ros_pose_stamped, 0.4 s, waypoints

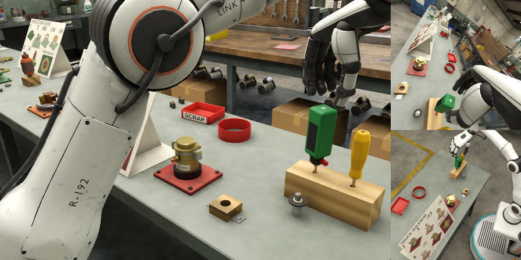R 636 -193 261, 1 3 -100, 66 75 3, 60, tips 21 25 177, 30 107 178, 6 107 178, -18 108 173, -39 110 155. Base. Camera -66 -350 499, 75 51 -42, 54 -84 -4
pose: {position: {x: 0.6365, y: -0.1932, z: 0.2609}, orientation: {x: -0.354, y: -0.935, z: -0.015, w: 0.003}}
gripper: {position: 0.0604}
thumb: {thumb_x: 0.0211, thumb_y: 0.0253, thumb_z: 0.1765}
index: {index_x: 0.0296, index_y: 0.1069, index_z: 0.1780}
middle: {middle_x: 0.0055, middle_y: 0.1071, middle_z: 0.1776}
ring: {ring_x: -0.0178, ring_y: 0.1079, ring_z: 0.1727}
little: {little_x: -0.0388, little_y: 0.1102, little_z: 0.1555}
base: {forward: 0.0000, left: 0.0000, turn_left: 0.000}

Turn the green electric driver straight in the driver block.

pose: {position: {x: 0.6374, y: -0.1858, z: 0.1959}, orientation: {x: -0.299, y: -0.954, z: -0.021, w: -0.001}}
gripper: {position: 0.0603}
thumb: {thumb_x: 0.0212, thumb_y: 0.0254, thumb_z: 0.1765}
index: {index_x: 0.0298, index_y: 0.1062, index_z: 0.1779}
middle: {middle_x: 0.0055, middle_y: 0.1067, middle_z: 0.1777}
ring: {ring_x: -0.0178, ring_y: 0.1072, ring_z: 0.1727}
little: {little_x: -0.0387, little_y: 0.1100, little_z: 0.1554}
base: {forward: -0.0001, left: -0.0002, turn_left: 0.000}
